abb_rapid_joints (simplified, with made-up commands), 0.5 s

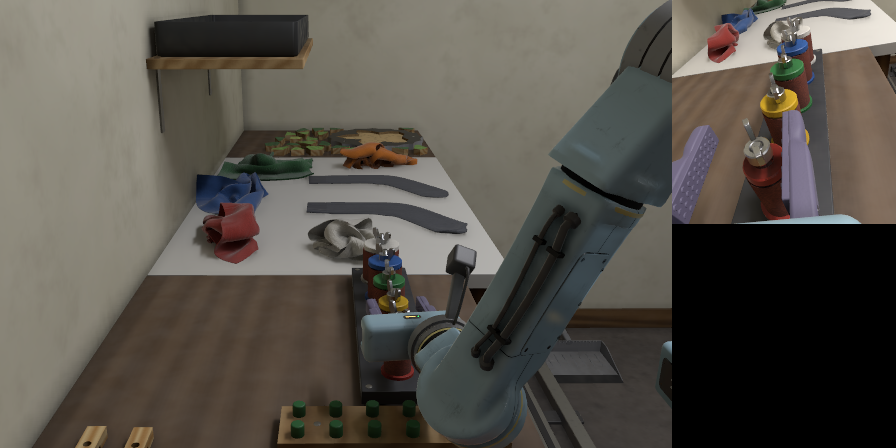R joints -35 53 -17 109 -99 99 -52, 532 -7 105, 13 -99 -1, -99 -13 0, 48. Torso joints 468. Base. Camera 635 700 444, -1 -95 -32, -100 1 0
MoveAbsJ [-35.1,53.3,-17.4,109.3,-99.4,99.2,-52.3], v10, fine, tool0;
g_MoveTo 47.9;
Set_torso [467.8];
Set_base [0.0,0.0,0.0];

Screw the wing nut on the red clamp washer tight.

MoveAbsJ [-20.1,34.4,-2.3,112.5,-85.7,72.1,-58.9], v200, fine, tool0;
g_MoveTo 34.8;
Set_base [0.1,-0.1,0.0];
